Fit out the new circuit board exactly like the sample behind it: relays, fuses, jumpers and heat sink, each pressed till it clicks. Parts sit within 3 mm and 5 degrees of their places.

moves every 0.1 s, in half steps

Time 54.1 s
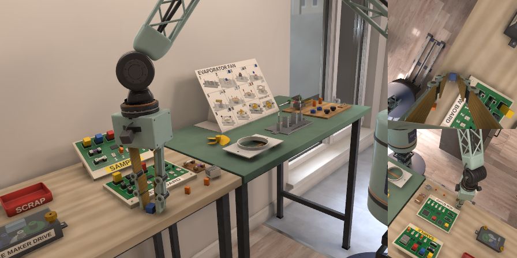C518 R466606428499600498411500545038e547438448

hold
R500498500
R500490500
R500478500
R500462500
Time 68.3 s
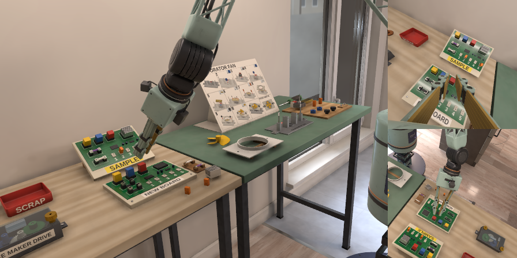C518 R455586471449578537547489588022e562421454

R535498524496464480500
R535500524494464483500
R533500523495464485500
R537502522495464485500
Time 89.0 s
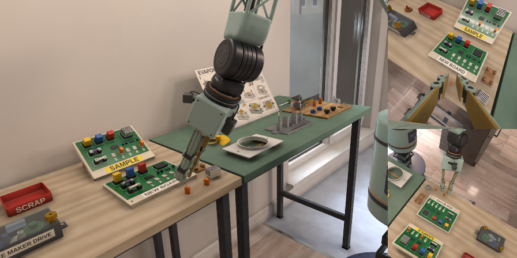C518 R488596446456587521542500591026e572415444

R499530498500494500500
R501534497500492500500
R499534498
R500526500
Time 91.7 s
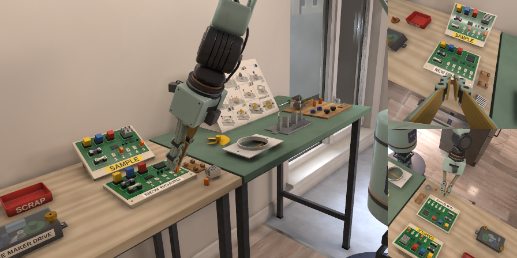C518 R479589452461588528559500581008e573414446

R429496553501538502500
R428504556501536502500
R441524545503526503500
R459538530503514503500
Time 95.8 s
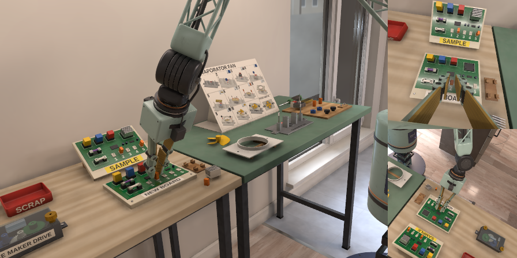C518 R464600463468587537575500566018e556429448

hold
hold
hold
R500486500
R504470499
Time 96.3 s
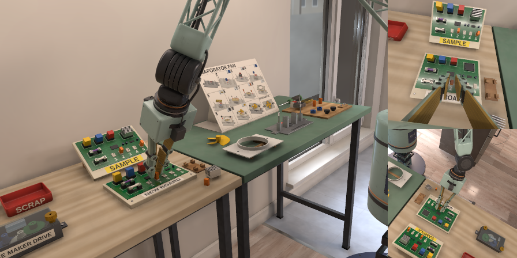C518 R464599463468587537575500566018e557428448

R530456494500494500500
R559458489499486498508
R587476484499476498500
R601500481499472498500
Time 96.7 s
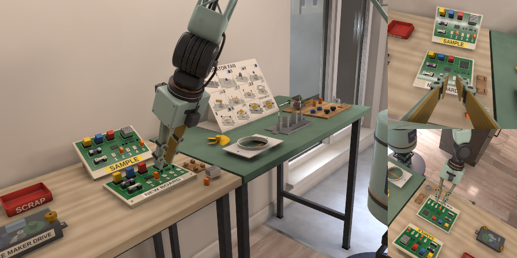C518 R475591461464587533569500573026e567418449

R604518482499472496500
R598518484499476496500
R582516487498482494500
R568514488498488494500
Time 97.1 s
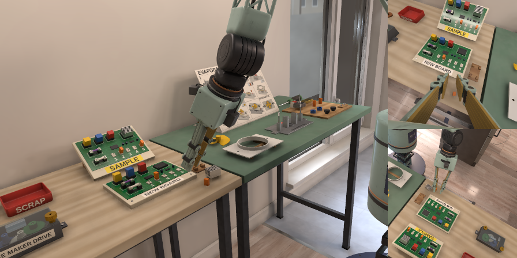C518 R494593457459587526554501584026e575412448

R546510493499494496500
R531508498
R515506501
R504506501
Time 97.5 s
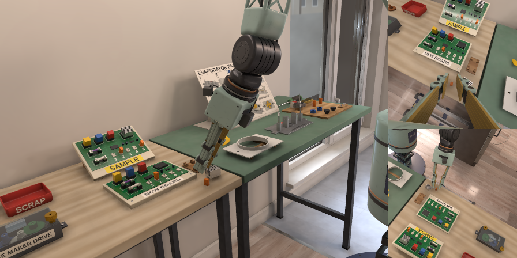C518 R501595456459588524552501586026e577410448

hold
hold
hold
R500510500
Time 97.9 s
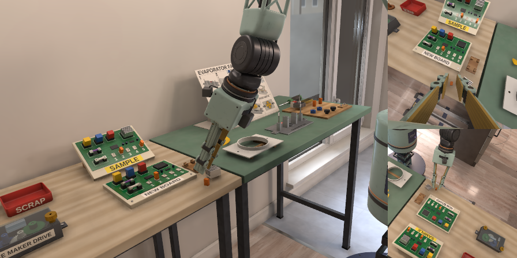C518 R501595456460588524552500585026e576411448

R500520500
R500534500
R500538500500502500500
R500534500
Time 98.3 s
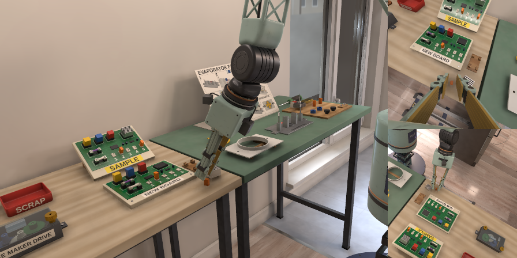C518 R502601456460588525553500585026e571415446

R499520498
R502510499
hold
R500504500500500500474
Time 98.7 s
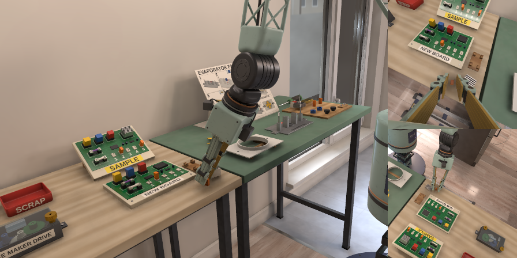C518 R502604456460588525553500585026e569417445

hold
hold
hold
R500498500
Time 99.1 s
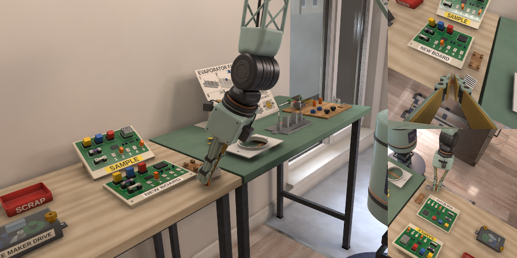C518 R501605456460588525553500585009e569417445

hold
hold
hold
R500488500
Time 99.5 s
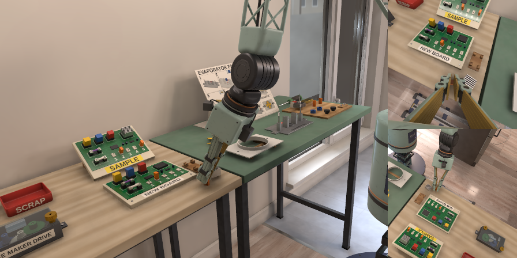C518 R501604456460588525553500585008e569417445

R500474500
R499454503499504498500
R494444506499508498500
R480442521500514500500
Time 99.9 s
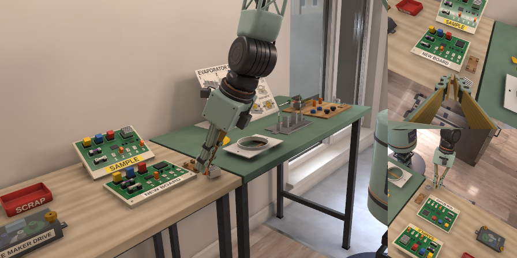C518 R501594457461589526556500583008e575411447

R462452538500520500500
R442468555500526500500
R433484564502528499500
R430500568503526501500
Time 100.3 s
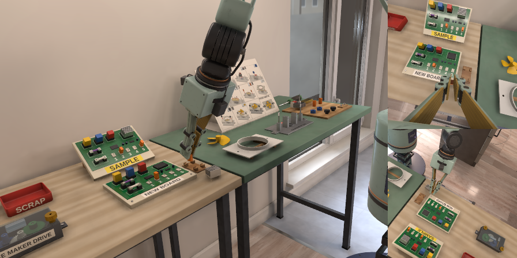C518 R488589468468589532570500571008e575411454

R436510561503520503500
R456524544504512505500
R475536525
R491536509
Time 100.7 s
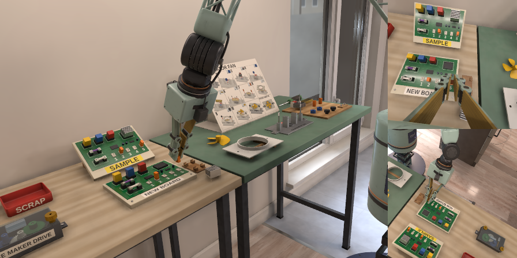C518 R480594477470589535576500565008e566417457

R498526501
R501512497
hold
hold
hold
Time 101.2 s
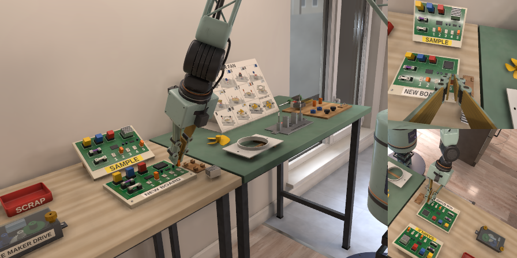C518 R480597476469588536575500566008e564419457

hold
R500504500
R500506500
R500510500
R502510499
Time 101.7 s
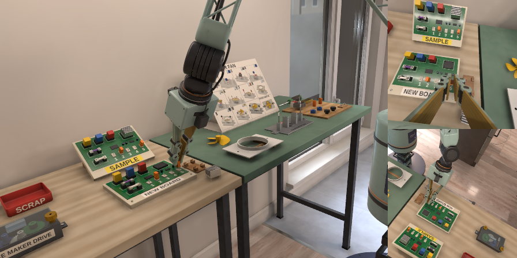C518 R480597477469588536575500566008e563420457

hold
R500502500
hold
hold
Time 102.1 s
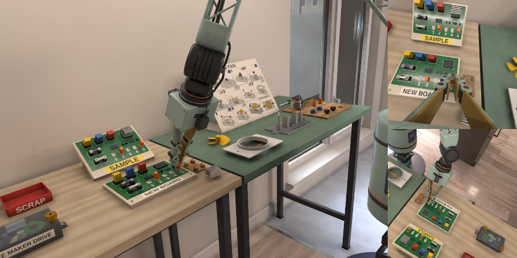C518 R480599476469588536575500566008e562421456

R500510500500502500507
R500518500
R500516500500500500500
hold
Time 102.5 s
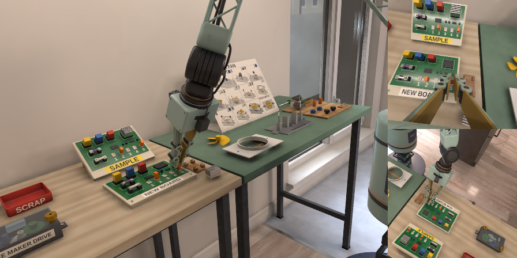C518 R480600477468588536576501566009e561422456

hold
hold
hold
R500504500
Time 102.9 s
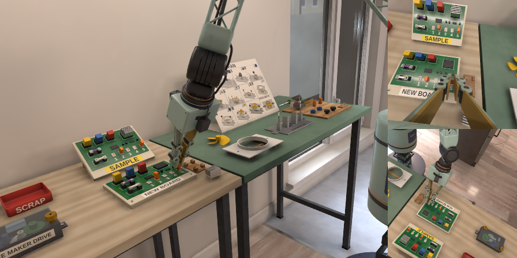C518 R480600477468587536575501566009e561421456

R500500500
R500498500
hold
hold
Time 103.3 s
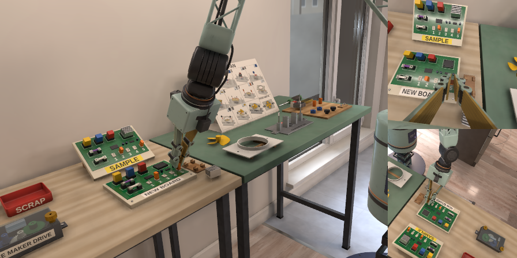C518 R480600477468588536575500566009e562421456

hold
R500506500
R500512500
R500508500
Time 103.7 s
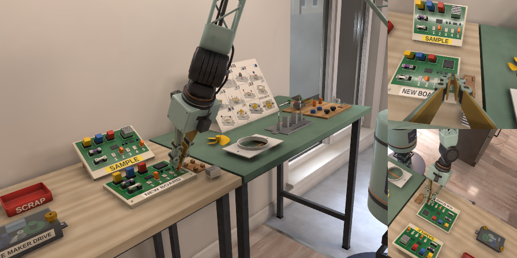C518 R480600476468588536575500566009e562421456

R500504500498502494510
R500502500499500503508
hold
hold
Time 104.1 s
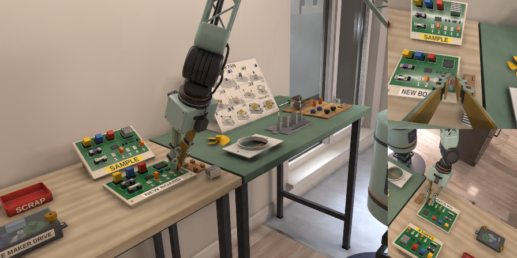C518 R480600476470588536576500565017e561422456

hold
hold
hold
R500484500
R504468501
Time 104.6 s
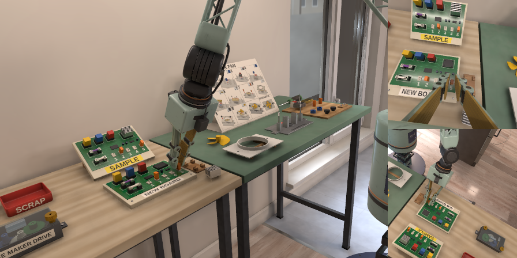C518 R480599476470588536576500565017e562421456

R531454492500506500500
R559456482500512500537
R584476472500518500500
R594500473502522499500
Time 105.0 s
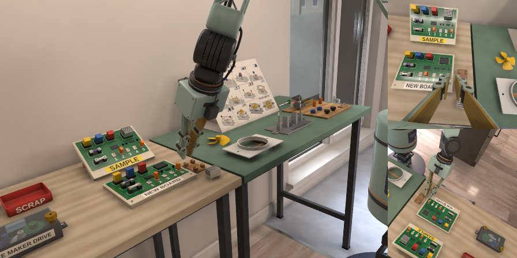C518 R491591473471588537580501560018e571413454

R586514474501520497500
R573512478501516497500
R550510485
R531508492
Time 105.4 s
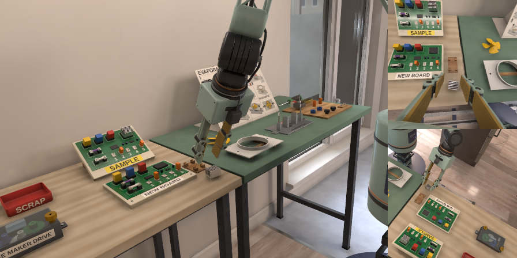C518 R505593469474588541586501551055e575412448

R516506497
R506506500
R500504500499502498500
hold
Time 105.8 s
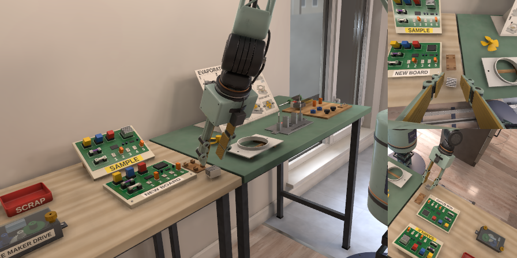C518 R508594468476588541586500550055e575412448

hold
hold
R500510500
R500520500
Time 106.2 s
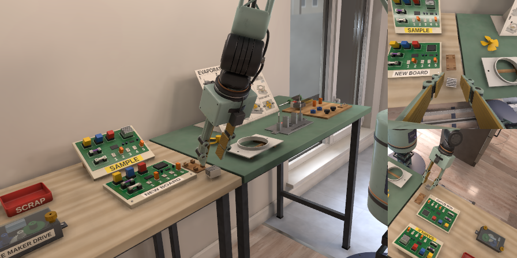C518 R508594468476588541587500550055e574412448

R498534501
R498538501500502500500
R498532501
R500520500
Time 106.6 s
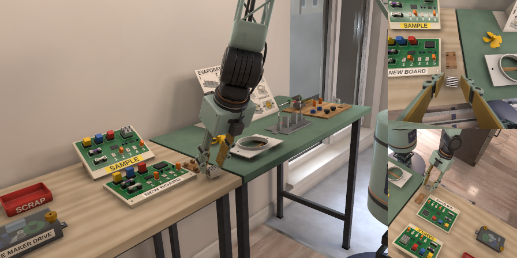C518 R507601469477588541587500549055e569417446

R502510499
hold
R500502500
hold
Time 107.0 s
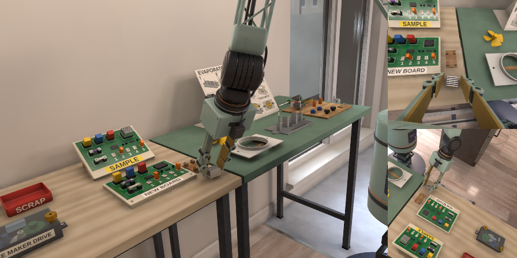C518 R507603468477588541587500549055e568418446

hold
R500498500500500500460
R500500500500500500460
R500500500500500500460
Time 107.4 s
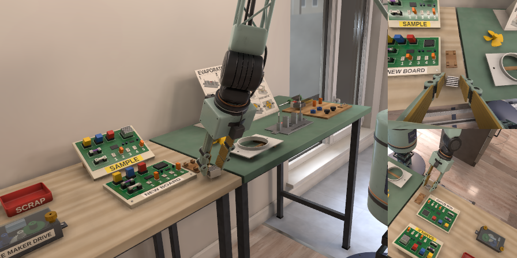C518 R507603469477588541587500549049e568418446

R500500500500500500460
R500500500500500500490
R500500500500500500490
R500500500500500500490
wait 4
